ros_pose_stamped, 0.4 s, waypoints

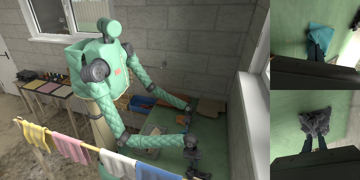R 806 -272 936, 24 -7 -97, 97 2 24, 19. L 706 111 830, 4 -64 -77, -5 -77 64, 2. Base. Camera 765 -1029 1974, -37 77 -53, 92 40 -6
right_pose: {position: {x: 0.8062, y: -0.2719, z: 0.9359}, orientation: {x: 0.698, y: 0.705, z: 0.061, w: 0.110}}
right_gripper: {position: 0.0186}
left_pose: {position: {x: 0.7065, y: 0.1107, z: 0.8305}, orientation: {x: 0.940, y: -0.017, z: 0.028, w: 0.340}}
left_gripper: {position: 0.0025}
base: {forward: 0.0000, left: 0.0000, turn_left: 0.000}

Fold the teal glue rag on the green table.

right_pose: {position: {x: 0.8060, y: -0.2723, z: 0.9361}, orientation: {x: 0.698, y: 0.705, z: 0.062, w: 0.109}}
left_pose: {position: {x: 0.7069, y: 0.1084, z: 0.8315}, orientation: {x: 0.940, y: -0.018, z: 0.028, w: 0.340}}
left_gripper: {position: 0.0037}
